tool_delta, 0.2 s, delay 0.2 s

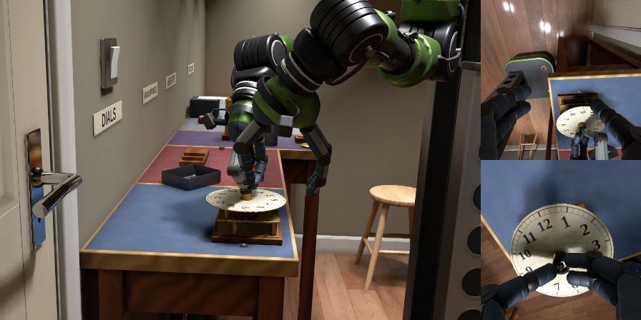R 18 270 946, 2 100 -3, 35 2 94, 8, tips 0 -13 129, 12 12 130, -12 13 131. L 65 207 784, 1 97 24, -99 -3 16, 74, tips 0 46 146, 12 -45 147, -12 -46 146. Base. Camera 349, 1 23 97, 100 -3 0

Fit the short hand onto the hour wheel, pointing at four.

R500500508500500500492t500504498i500498499m500497499 L500500500500500500499t500500500i500500500m500500500 B500500500
